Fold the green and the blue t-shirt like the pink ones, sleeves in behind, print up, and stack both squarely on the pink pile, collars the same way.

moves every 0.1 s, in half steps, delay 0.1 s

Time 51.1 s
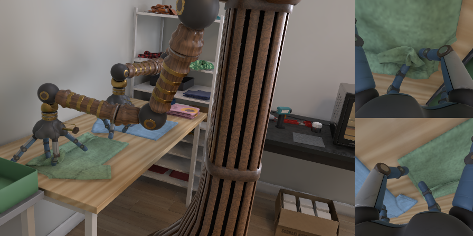C519 R437643605500600500400500502042t500469679i646500658m500531679r355500658e492567693 L380658542500600500561500421041t500531679i646500658m500469679r354500658e483598531

R516500494500490500500 L526500492
R516498494500492500500 L526500490
L526500490e518508490
R504500496 L526500490
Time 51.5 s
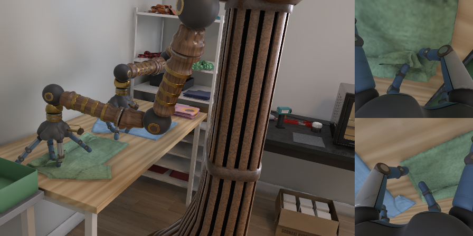C519 R440643604500600500400500495042t500469679i646500658m500531679r355500658e492566694 L385659540500600500561500421042t500531679i646500658m500469679r354500658e487601527

L526500492
L528500490
R502498498 L528498490
L526498490
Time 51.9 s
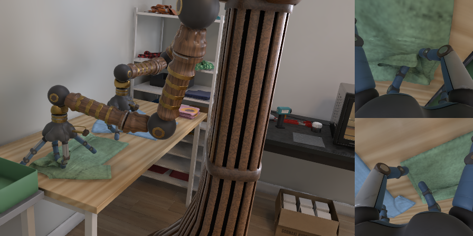C519 R440644604500600500400500495042t500469679i646500658m500531679r355500658e492566694 L390659538500600500561500421042t500531679i646500658m500469679r354500658e492603522

L526500492
L526500492
L524498492
L524498492
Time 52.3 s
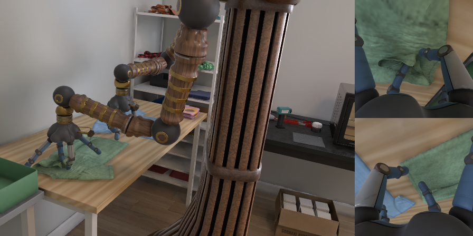C519 R440644604500600500400500495042t500469679i646500658m500531679r355500658e492566694 L396659537500600500561500421042t500531679i646500658m500469679r354500658e496606516

L524498492
L520498492
L518500494
L516500496
